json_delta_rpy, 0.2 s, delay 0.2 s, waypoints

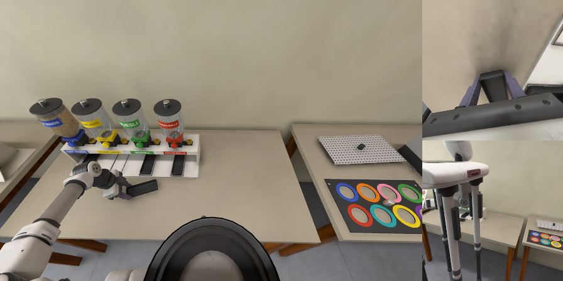R 557 386 21, 10 -24 -97, 94 33 1, 52. Base. Head 1 49. Camera 248 1 733, 66 1 -75, 1 -100 0

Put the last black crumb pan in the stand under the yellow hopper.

{"arm": {"position": {"x": -1.1, "y": 1.0, "z": 21.3}, "rotation": {"roll": 0.1, "pitch": -0.1, "yaw": -0.9}, "grip": 0.44}, "base": {"forward": 0.4, "left": -0.1, "turn_left": 0.0}, "head": {"pan": 0.8, "tilt": -0.2}}
